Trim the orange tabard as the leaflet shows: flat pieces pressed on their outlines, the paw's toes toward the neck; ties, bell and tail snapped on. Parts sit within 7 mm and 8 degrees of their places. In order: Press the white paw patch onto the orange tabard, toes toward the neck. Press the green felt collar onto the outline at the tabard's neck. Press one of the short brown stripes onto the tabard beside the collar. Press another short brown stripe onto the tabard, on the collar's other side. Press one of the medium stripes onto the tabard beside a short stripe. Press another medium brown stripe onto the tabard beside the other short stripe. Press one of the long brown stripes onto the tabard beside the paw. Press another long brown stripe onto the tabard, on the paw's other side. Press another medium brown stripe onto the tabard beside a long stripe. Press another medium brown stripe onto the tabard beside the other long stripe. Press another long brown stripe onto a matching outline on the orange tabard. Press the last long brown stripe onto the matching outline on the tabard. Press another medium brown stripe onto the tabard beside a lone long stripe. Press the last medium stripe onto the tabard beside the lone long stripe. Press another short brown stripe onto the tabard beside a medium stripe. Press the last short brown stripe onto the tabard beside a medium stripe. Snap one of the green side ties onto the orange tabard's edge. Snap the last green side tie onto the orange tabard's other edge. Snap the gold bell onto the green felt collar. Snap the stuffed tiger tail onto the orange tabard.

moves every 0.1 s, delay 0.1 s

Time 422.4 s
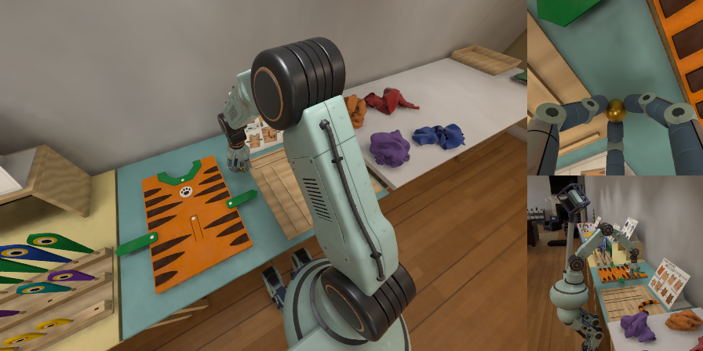C555 R470656367501600500416501554021t500483646i516510646m484509646e509536313 E472555

R446500493
R446500493
R445500493
R445500493
R446500493
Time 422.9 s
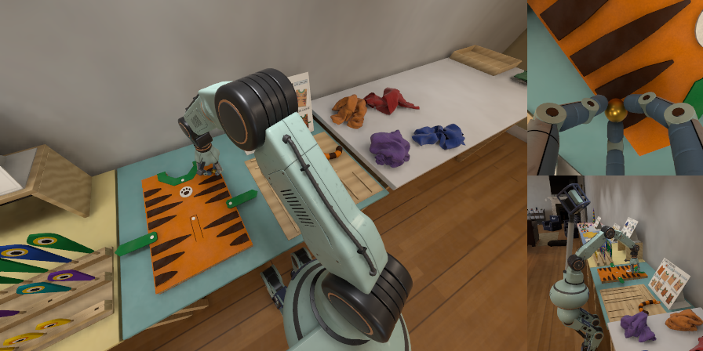C555 R444656363501600500416501554021t500483646i516510646m484509646e497544313 E472555

R447500493
R447500493
R449500494500500502500
R459500495
R472500496
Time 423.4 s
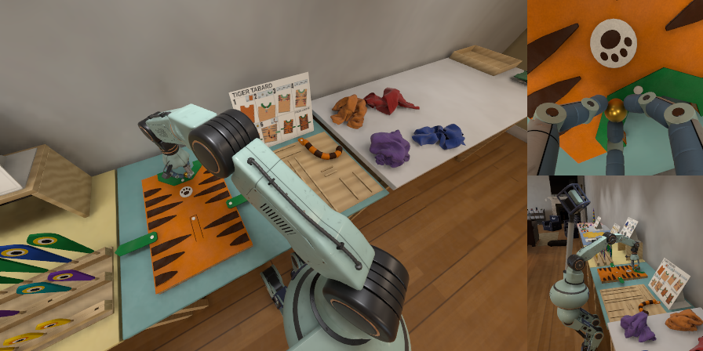C555 R416656360500600500416500554021t500483646i516510646m484509646e482561311 E472555

R486500498
hold
R500500501
hold
hold
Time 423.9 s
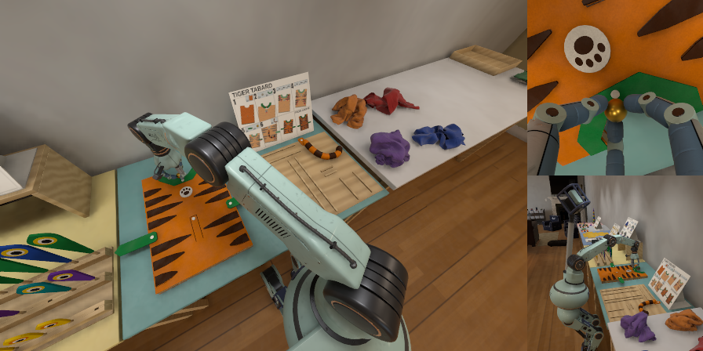C555 R410656359500600500416499554021t500483646i516510646m484509646e478568310 E472555

hold
R500507501
R500514502
R500514501
R500510500
R500506500
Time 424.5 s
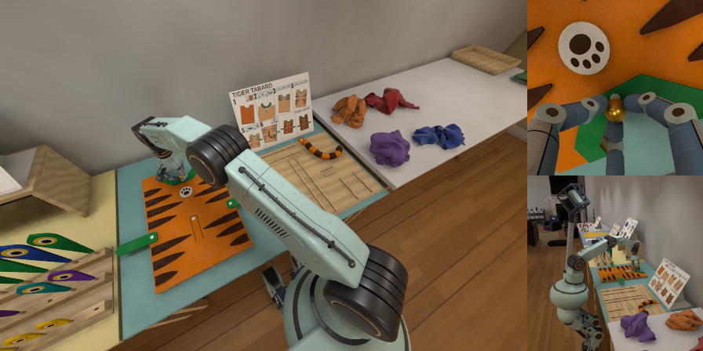C555 R410661359500600500416500554021t500483646i516510646m484509646e478570311 E472555

R500504500
R500502500
hold
hold
Rt500508496i490495496m511493494
